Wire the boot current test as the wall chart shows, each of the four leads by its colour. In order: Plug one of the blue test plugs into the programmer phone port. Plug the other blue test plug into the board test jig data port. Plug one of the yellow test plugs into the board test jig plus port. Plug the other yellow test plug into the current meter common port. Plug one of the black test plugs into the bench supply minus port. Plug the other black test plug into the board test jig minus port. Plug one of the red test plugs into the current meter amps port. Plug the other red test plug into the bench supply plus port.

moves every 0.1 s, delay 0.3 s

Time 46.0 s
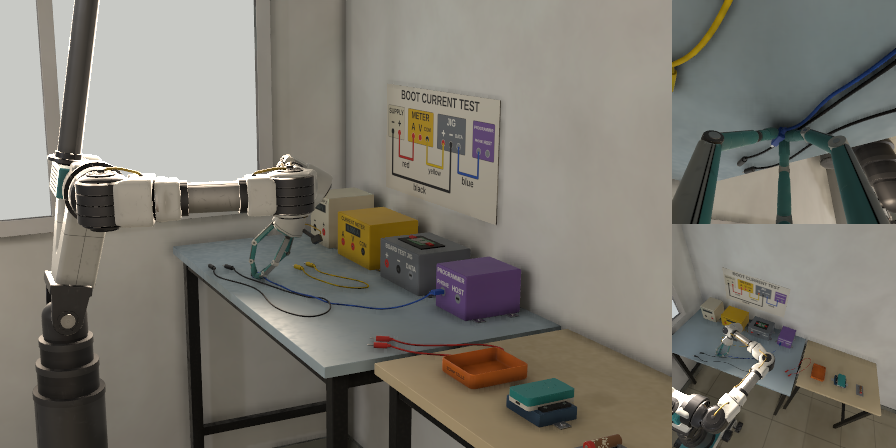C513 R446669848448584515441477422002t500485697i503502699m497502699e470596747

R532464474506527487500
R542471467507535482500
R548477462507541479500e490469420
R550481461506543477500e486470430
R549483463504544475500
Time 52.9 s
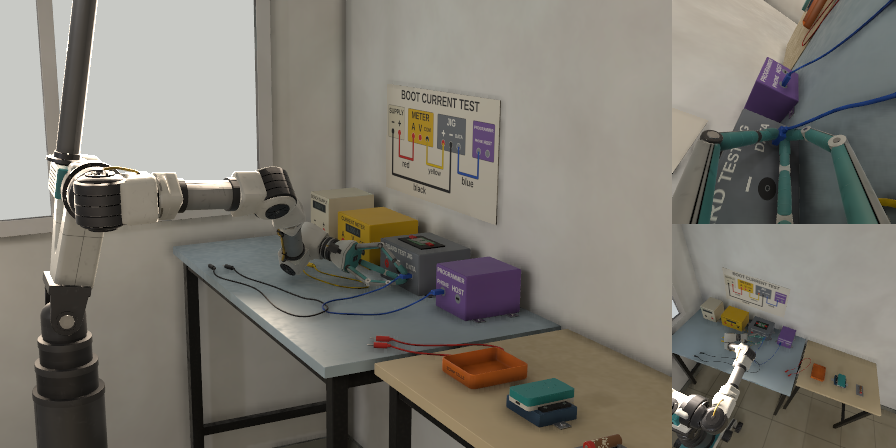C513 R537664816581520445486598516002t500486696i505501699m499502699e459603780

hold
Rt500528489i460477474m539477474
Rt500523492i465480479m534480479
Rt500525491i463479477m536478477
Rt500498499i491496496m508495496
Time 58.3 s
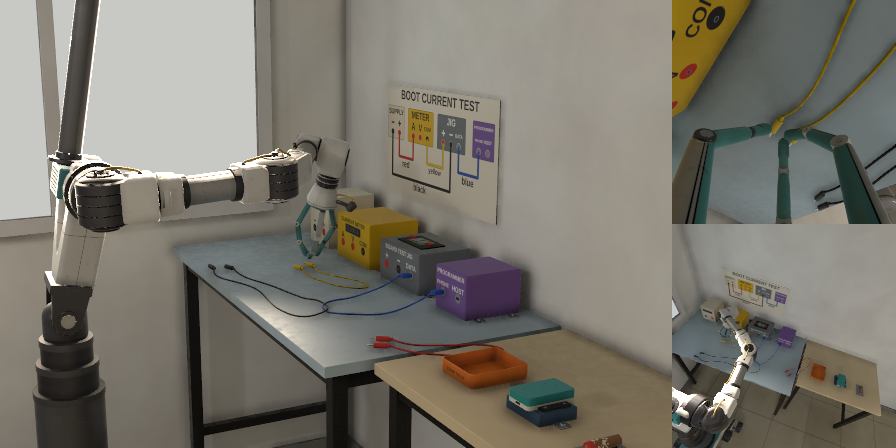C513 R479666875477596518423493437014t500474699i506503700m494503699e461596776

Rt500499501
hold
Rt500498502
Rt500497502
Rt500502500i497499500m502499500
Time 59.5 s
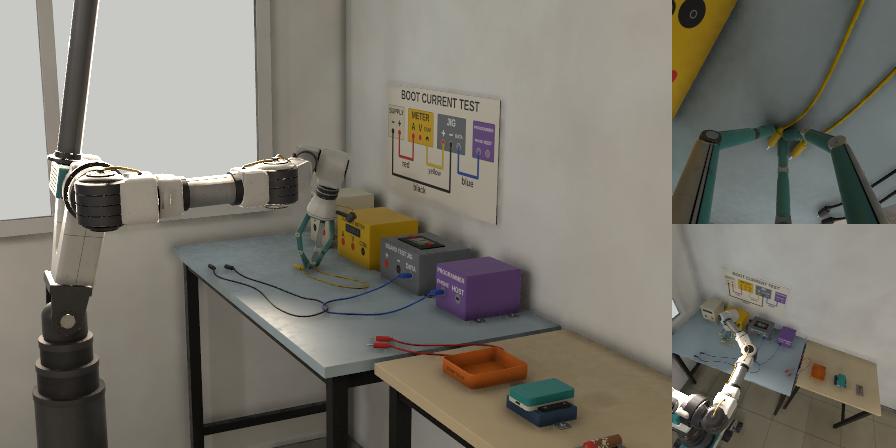C513 R479670875478596519423494437008t500479700i504502700m494502700e461596775

hold
hold
hold
hold
R498498500
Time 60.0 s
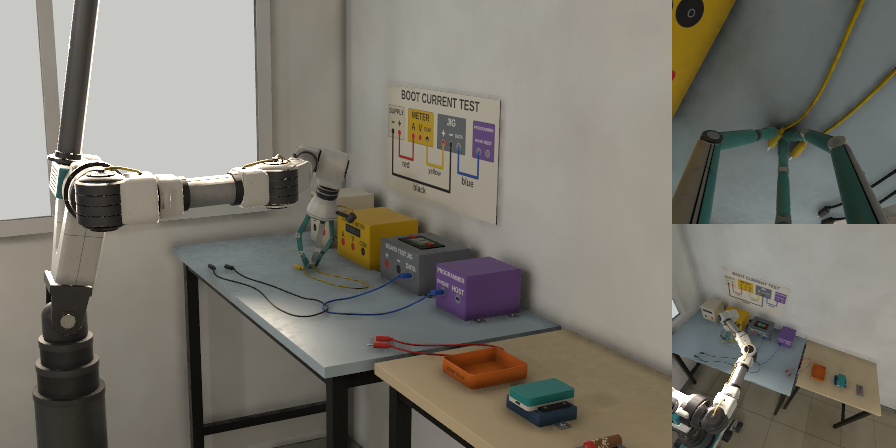C513 R479671875477596518423494437004t500483698i503502699m496501700e461597776

R498493500
R498482500
R499470499500502500500t500517494i475485486m526486486
R501461494500507500500t500513496i479488489m522489489
R503460488500514500500e508477479
R508465479500525499500
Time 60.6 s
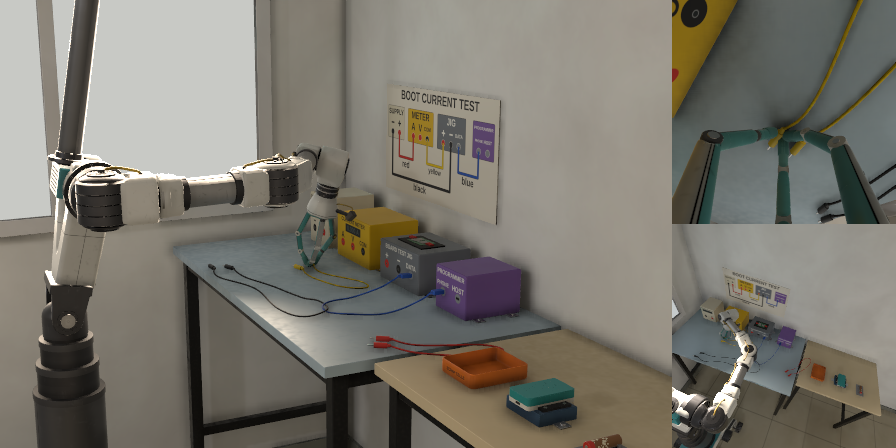C513 R479667875477596518422493437004t500484698i503502699m496501700e461595775

R511472472501533499500
R513478466501540499500
R514482464501543499500
R514484463500545499500e510482449
R514486464500546499500t500516495i476486487m525487487e506481453
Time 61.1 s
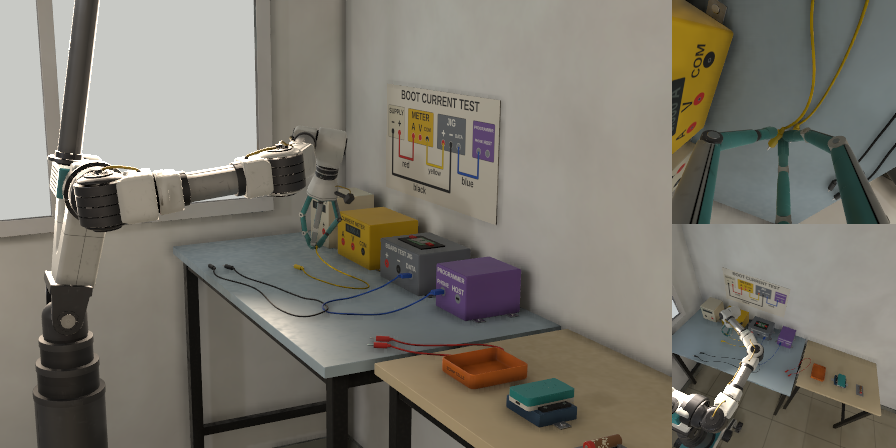C513 R483654867485596525406495465004t500483698i503502699m496501700e466586761

R514490464500546499500t500518494i473484485m527485485e503480459
R513494465500546499500t500520493i471483483m530484483
R513499465499546499500
R514502466499546499500
R515504466499546498500e499490481
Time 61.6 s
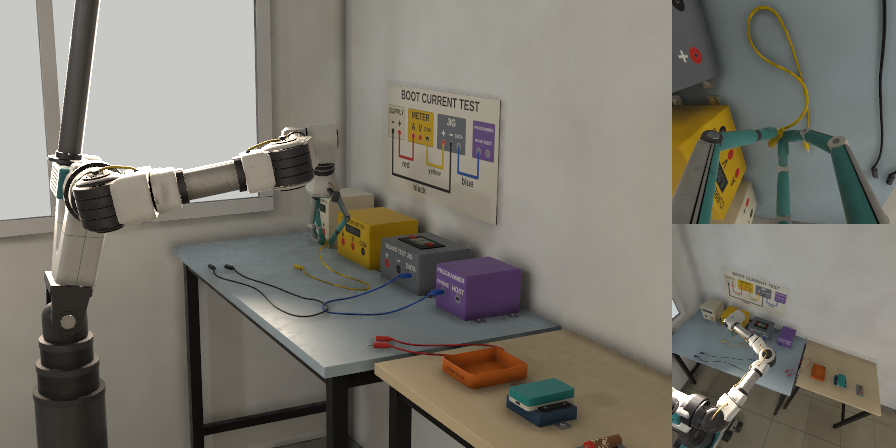C513 R490650853504596529403497525004t500483698i503502699m496501700e469579742

R516505467499545498500e499492486
R516508471499541498500e499494492
R518511477499536499500
R520519487499527499500t500517494i475485486m526486486
R522523496499517499500t500513496i479488489m522489489
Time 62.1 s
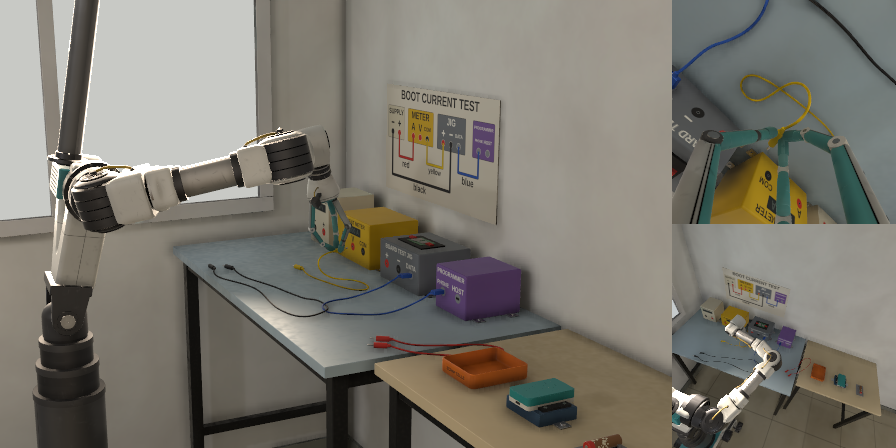C513 R498651840521596520434499575003t500484698i503502699m496501699e469575734

R519523502499509499500
R515518505
R508511504
hold
R501501501
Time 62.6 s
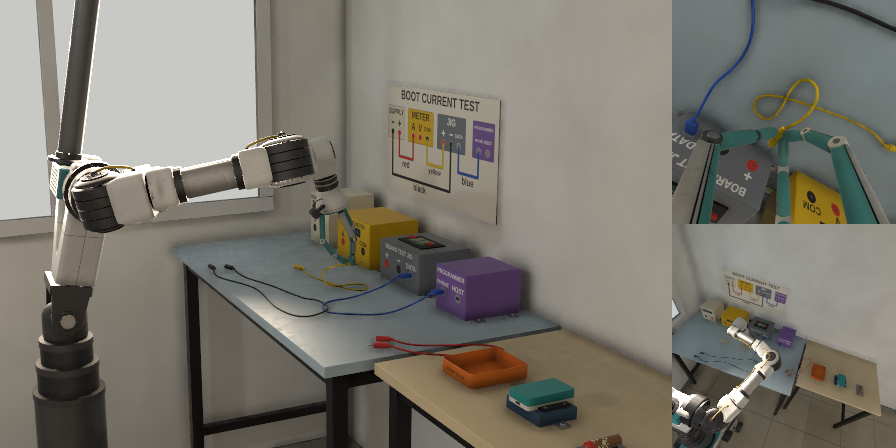C513 R506659836526596513455500589004t500483698i503502699m496501700e469578737

hold
hold
R506499504
R514499508
R524499513500499501500
R529499515e499507523
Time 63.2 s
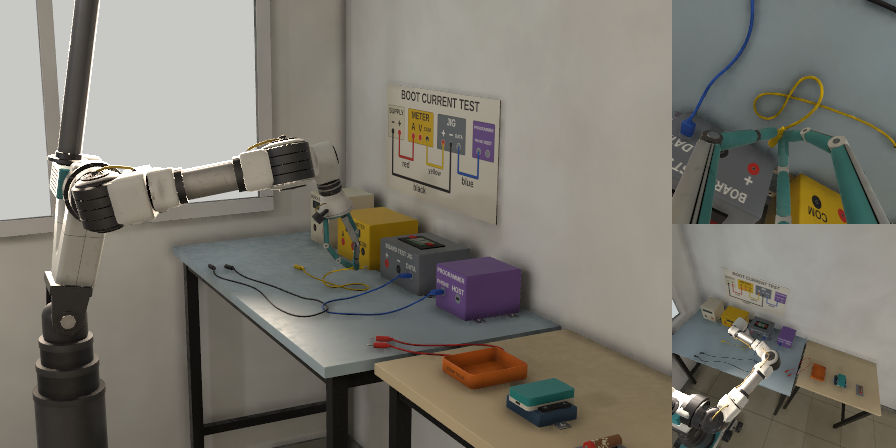C513 R507661837526596513455500589004t500483698i503502699m496501700e469579738

R526499514e498505521
R520498511
R511498507
R505498503
hold
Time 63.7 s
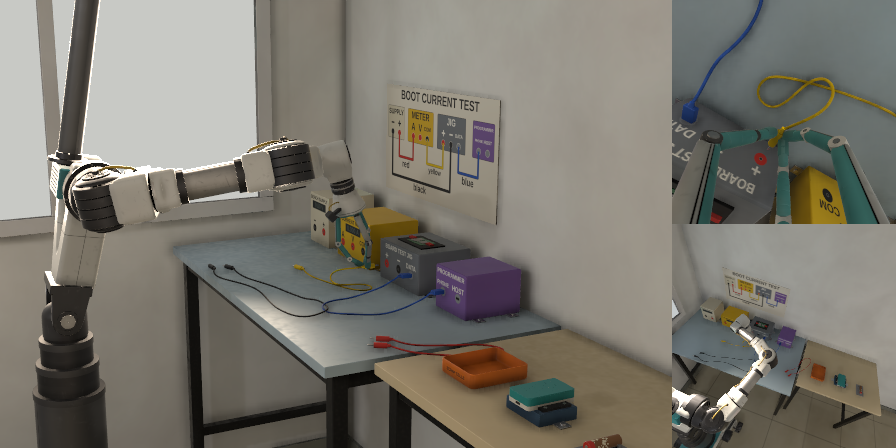C513 R516661841525596513454500589004t500483698i503502699m496501700e469581746

hold
hold
hold
hold
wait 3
R500498501
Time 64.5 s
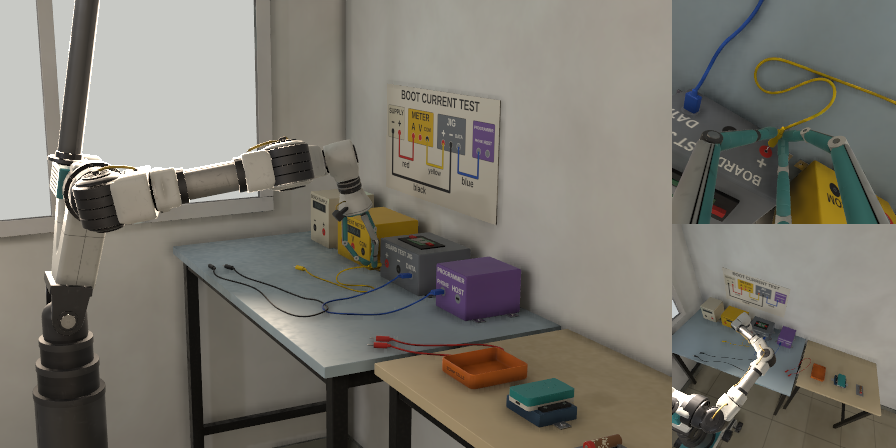C513 R519661842525596513454500589004t500483698i503502699m496501700e469581747

R501498502
R502499503
R503499503
R505499503
R507499504
R506499504
Rt500514495i477487488m523488488
Rt500517494i474485486m525486486
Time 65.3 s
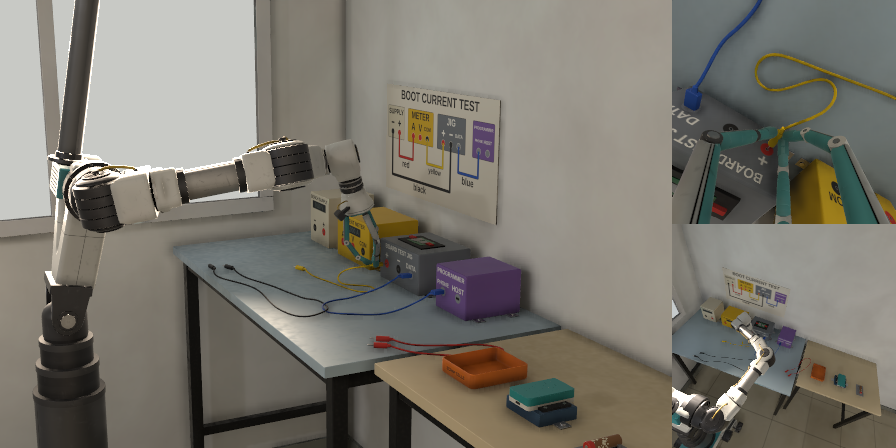C513 R520661843525596513455500589004t500483698i503502699m496501700e469582748

Rt500519493i472484484m528485484
R500498501t500520493i470483484m529484484
hold
Rt500491500i502501500m498502500
Rt500492500
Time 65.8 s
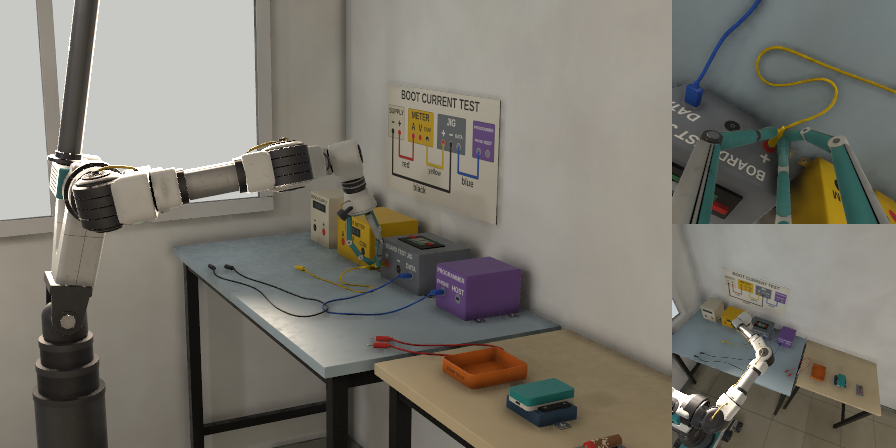C513 R521661844525596513455500589003t500484698i503502699m496501699e469582749

Rt500493499
Rt500494500
Rt500497501
Rt500499502
hold
